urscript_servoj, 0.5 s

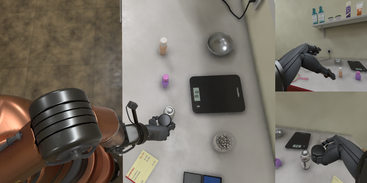R joints 3 39 -27 135 7 -51 50, 453 -342 206, 58 22 -79, 36 -93 1, 26, tips 12 14 104, 12 69 105, 6 38 53, -8 36 47. L joints 22 35 -3 101 88 57 -98, 558 190 377, 16 -82 -56, -90 12 -43, 81, tips 13 10 103, 18 -89 104, 3 -89 105, -11 -90 102. Torso joints 348. Camera 295 -429 1016, 20 26 -94, 69 -72 -5
servoj([0.0503, 0.6867, -0.4766, 2.3540, 0.1290, -0.8893, 0.8713]) # right
rq_move(172) # right
set_thumb([0.012, 0.014, 0.104]) # right
set_index([0.012, 0.069, 0.105]) # right
set_middle([0.006, 0.038, 0.053]) # right
set_ring([-0.008, 0.036, 0.047]) # right
servoj([0.3823, 0.6069, -0.0451, 1.7594, 1.5413, 1.0022, -1.7080]) # left
rq_move(0) # left
set_thumb([0.013, 0.010, 0.103]) # left
set_index([0.018, -0.089, 0.104]) # left
set_middle([0.003, -0.089, 0.105]) # left
set_ring([-0.011, -0.090, 0.102]) # left
set_torso([0.348])

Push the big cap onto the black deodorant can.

servoj([0.0662, 0.7009, -0.4759, 2.3458, 0.1237, -0.8983, 0.8816]) # right
rq_move(220) # right
set_thumb([0.014, 0.029, 0.101]) # right
set_index([0.014, 0.054, 0.103]) # right
set_middle([0.006, 0.037, 0.053]) # right
set_ring([-0.008, 0.035, 0.047]) # right
